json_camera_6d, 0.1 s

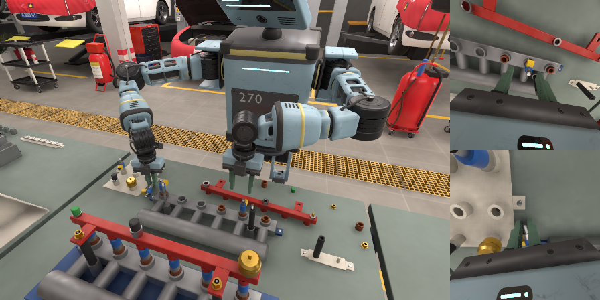R -291 136 941, -1 85 53, 100 6 -8, 12. L 51 115 731, -1 84 54, 95 18 -26, 46. Base. Camera 1486, 0 -84 -54
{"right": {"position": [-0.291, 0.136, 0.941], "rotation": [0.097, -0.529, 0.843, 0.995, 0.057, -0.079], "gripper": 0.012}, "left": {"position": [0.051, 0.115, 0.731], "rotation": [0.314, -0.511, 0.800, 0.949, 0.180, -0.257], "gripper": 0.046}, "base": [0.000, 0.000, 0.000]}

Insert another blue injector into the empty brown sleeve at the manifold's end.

{"right": {"position": [-0.291, 0.129, 0.936], "rotation": [0.102, -0.529, 0.842, 0.995, 0.059, -0.083], "gripper": 0.000}, "left": {"position": [0.051, 0.115, 0.731], "rotation": [0.314, -0.511, 0.800, 0.949, 0.180, -0.257], "gripper": 0.046}, "base": [0.000, 0.000, 0.000]}
